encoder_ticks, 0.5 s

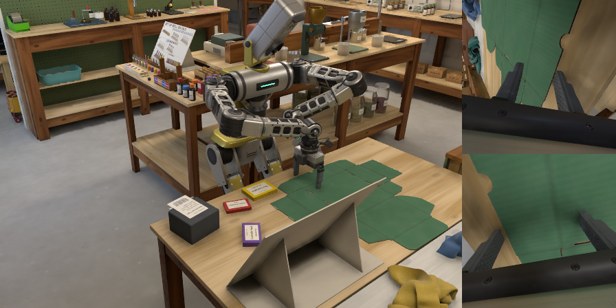R joints 87 24 -99 95 87 -80 -20, 440 -64 15, 0 0 -100, 100 1 0, 109. L joints 95 10 -125 134 28 -100 45, 378 50 42, 82 1 -58, -58 -1 -82, 44. Torso joints 374. Base. Camera 1437 -1091 842, -74 50 -46, 57 82 -1
3042,2325,926,3128,3036,1133,1824,109,3132,2164,626,3570,2365,907,2561,44,374,0,0,2048

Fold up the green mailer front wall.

3038,2319,907,3117,3034,1151,1821,110,3127,2159,609,3555,2354,922,2568,44,373,0,0,2048
